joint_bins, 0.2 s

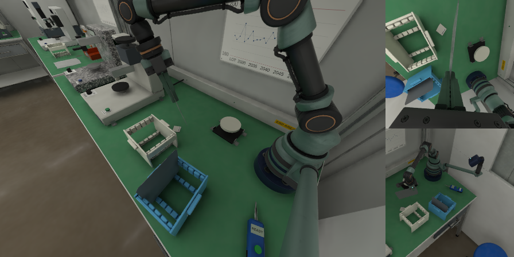R joints -31 35 63 102 -129, 369 220 1073, -29 -18 -94, -30 -92 27, 0. Camera 41 409 1326, 52 -43 -74, -64 -77 0

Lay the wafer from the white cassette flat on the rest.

136 134 131 137 142 0
